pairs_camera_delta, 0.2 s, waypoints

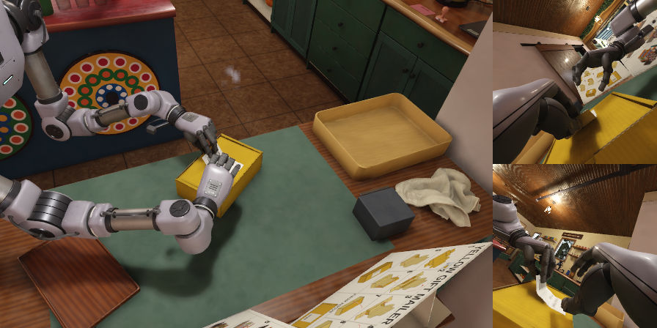R -77 20 1012, 14 -19 97, 29 -93 -22, 50, tips 15 15 124, 23 79 125, 5 79 126, -14 79 121, -35 80 110. L -106 -31 1102, 51 80 32, -63 10 77, 0, tips 15 -40 124, 21 -49 125, 5 -48 125, -12 -43 56, -28 -40 51. Base. Camera 888, 5 -69 -72

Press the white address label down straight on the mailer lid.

R: position x=+0 y=+0 z=-1 rotation rx=+0.0 ry=+0.1 rz=+0.0 grip=+1 thumb thumb_x=+0 thumb_y=+0 thumb_z=+0 index index_x=+0 index_y=+0 index_z=+0 middle middle_x=+0 middle_y=+0 middle_z=+0 ring ring_x=+0 ring_y=+0 ring_z=+0 little little_x=+0 little_y=+0 little_z=+0 | L: position x=+0 y=+0 z=+0 thumb thumb_x=+6 thumb_y=-34 thumb_z=-18 index index_x=-2 index_y=+21 index_z=-11 middle middle_x=+0 middle_y=+16 middle_z=-10 ring ring_x=+0 ring_y=+0 ring_z=+0 little little_x=+0 little_y=+0 little_z=+0 | base forward=+0 left=+0 turn_left=+0.0
